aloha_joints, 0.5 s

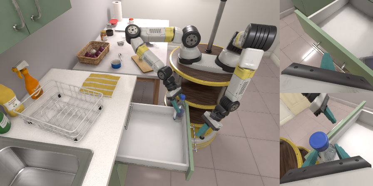R joints -106 -76 -122 139 70 -29 0, 436 -102 757, 24 56 -79, 92 -39 0, 65. L joints -9 57 -12 122 131 32 4, 573 35 711, 36 -40 -85, -75 -67 0, 0. Camera 1232 -96 1579, -69 -26 -68, -35 94 -1
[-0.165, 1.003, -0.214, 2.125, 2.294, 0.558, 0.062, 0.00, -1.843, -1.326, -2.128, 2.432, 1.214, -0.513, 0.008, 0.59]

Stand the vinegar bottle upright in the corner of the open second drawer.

[-0.164, 1.003, -0.213, 2.124, 2.294, 0.557, 0.062, 0.00, -1.855, -1.319, -2.153, 2.428, 1.192, -0.489, 0.025, 0.50]
